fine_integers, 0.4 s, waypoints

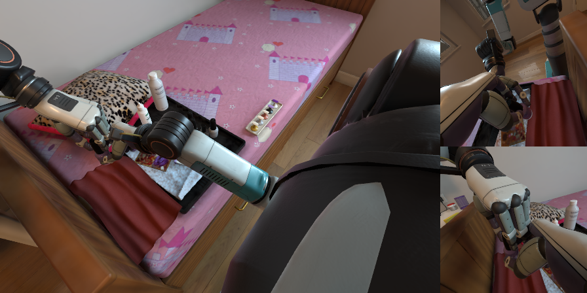R 515 -113 190, 36 69 -63, 89 -47 0, 4, tips 17 32 121, 15 69 123, 7 33 70, -8 29 64, -17 31 57. L 519 -111 224, -7 4 -100, 84 54 -3, 6, tips 15 -30 122, 15 -66 123, 6 -37 87, -8 -31 78, -18 -32 70. Camera 116 -58 615, 36 -47 -81, -79 -61 0
51466,-11297,19005,-21341,-12884,-10151,399,1683,3198,12103,1479,6914,12282,717,3280,7008,-759,2860,6426,-1672,3079,5668,51904,-11119,22368,-14761,-26862,-63,583,1509,-3047,12194,1523,-6591,12252,635,-3668,8707,-844,-3125,7840,-1809,-3246,7027

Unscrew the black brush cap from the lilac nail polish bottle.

51518,-11253,19029,-21353,-12870,-10160,0,2182,7398,9503,2597,1662,9479,703,3238,7010,-818,2894,6252,-1624,3088,5685,51928,-11078,22338,-13881,-27330,-91,654,1513,-2904,12188,1527,-6407,12254,660,-3653,8684,-842,-3116,7770,-1780,-3285,7058
